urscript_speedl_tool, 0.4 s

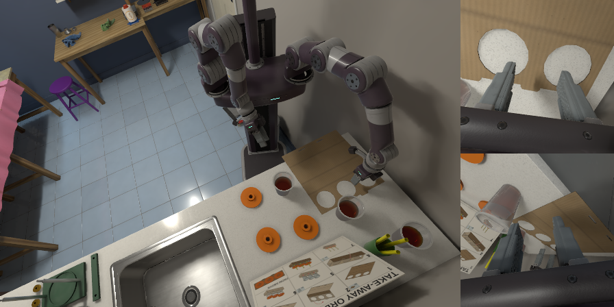R 4 836 537, 37 79 -49, 24 42 87, 40. L 395 938 368, -1 100 1, 90 0 44, 55. Base. Camera 998, -16 85 50, 98 18 0

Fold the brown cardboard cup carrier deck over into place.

speedl(in_tool([0.000, 0.025, 0.076, 0.36, -0.63, -0.96]), a=5) # right
rq_move(145) # right
speedl(in_tool([0.000, 0.000, 0.001, 0.00, 0.01, 0.00]), a=5) # left
rq_move(105) # left
set_base([0.000, 0.000, 0.000])
